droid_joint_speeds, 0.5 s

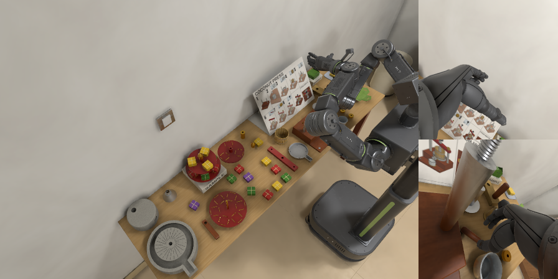R joints 113 23 -141 127 63 -74 157, 424 -164 844, -1 6 -100, 66 -75 -5, 34, tips 13 16 104, 20 62 106, 5 63 105, -9 34 55, -18 33 50. L joints 141 31 -101 116 -118 68 -15, 507 -8 1315, 60 -73 -33, -77 -64 1, 81, tips 13 10 103, 18 -89 104, 3 -90 105, -11 -90 102, -24 -88 86. Torso joints 682. Base. Camera -44 1037 2257, 49 -31 -81, -66 -74 -11

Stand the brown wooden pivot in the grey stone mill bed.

[-0.09, 0.02, 0.03, -0.03, -0.06, -0.04, 0.00, 0.58, 0.000, 0.000, 0.000, 0.000, 0.000, 0.000, 0.000, 0.000, 0.000, 0.000, 0.000, 0.000, 0.000, 0.000, 0.000, 0.00, 0.00, 0.00, -0.01, 0.01, 0.00, -0.01, 0.00, 0.000, 0.000, 0.000, 0.000, 0.000, 0.000, 0.000, 0.000, 0.000, 0.000, 0.000, 0.000, 0.000, 0.000, 0.000, -0.002, 0.000, 0.000, 0.000]
